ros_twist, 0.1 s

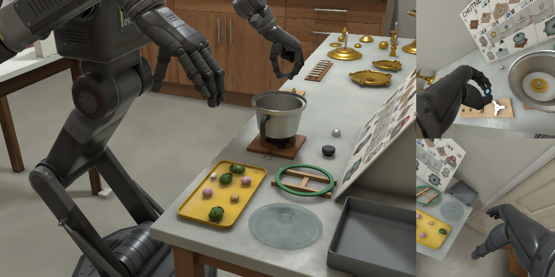R 424 -379 320, 0 0 -100, 100 0 0, 96, tips 15 -12 123, 21 106 124, 4 106 125, -13 107 122, -28 104 102. L 424 195 166, 0 0 -100, -94 -34 0, 16, tips 15 -31 124, 25 -61 126, 6 -63 125, -10 -42 56, -22 -42 51. Base. Camera 766 -984 584, -40 80 -46, 90 44 -3

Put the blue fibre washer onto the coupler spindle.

right_twist: {linear: {x: 0.000, y: 0.000, z: 0.000}, angular: {x: 0.00, y: 0.00, z: 0.00}}
right_gripper: {position: 0.096}
right_thumb: {thumb_x: 0.000, thumb_y: 0.000, thumb_z: 0.000}
right_index: {index_x: 0.000, index_y: 0.000, index_z: 0.000}
right_middle: {middle_x: 0.000, middle_y: 0.000, middle_z: 0.000}
right_ring: {ring_x: 0.000, ring_y: 0.000, ring_z: 0.000}
right_little: {little_x: 0.000, little_y: 0.000, little_z: 0.000}
left_twist: {linear: {x: 0.046, y: -0.220, z: 0.027}, angular: {x: -0.06, y: 0.05, z: -0.20}}
left_gripper: {position: 0.002}
left_thumb: {thumb_x: 0.000, thumb_y: 0.000, thumb_z: 0.000}
left_index: {index_x: 0.000, index_y: 0.000, index_z: 0.000}
left_middle: {middle_x: 0.000, middle_y: 0.000, middle_z: 0.000}
left_ring: {ring_x: 0.000, ring_y: 0.000, ring_z: 0.000}
left_little: {little_x: 0.000, little_y: 0.000, little_z: 0.000}
cmd_vel: {linear: {x: 0.000, y: 0.000}, angular: {z: 0.00}}
